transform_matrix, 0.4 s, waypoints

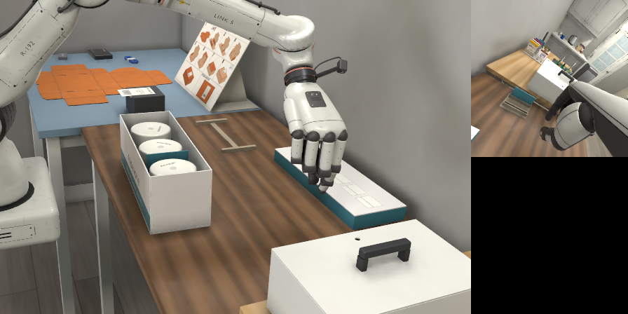R 674 -304 169, -2 -3 -100, -8 -100 3, 6, tips 21 46 176, 22 85 178, 9 62 106, -14 57 93, -30 55 85. Base. Camera 116 -1153 655, 37 84 -41, 92 -38 5
matrix: 0.997 -0.075 -0.017 0.674 -0.076 -0.997 -0.033 -0.304 -0.015 0.034 -0.999 0.169; gripper: 0.006; thumb: 0.021 0.046 0.176; index: 0.022 0.085 0.178; middle: 0.009 0.062 0.106; ring: -0.014 0.057 0.093; little: -0.030 0.055 0.085
base: 0.000 0.000 0.000

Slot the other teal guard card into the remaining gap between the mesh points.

matrix: 0.999 -0.042 -0.001 0.762 -0.042 -0.998 -0.039 -0.417 0.001 0.039 -0.999 0.158; index: 0.022 0.086 0.178; ring: -0.014 0.057 0.094; little: -0.030 0.055 0.084
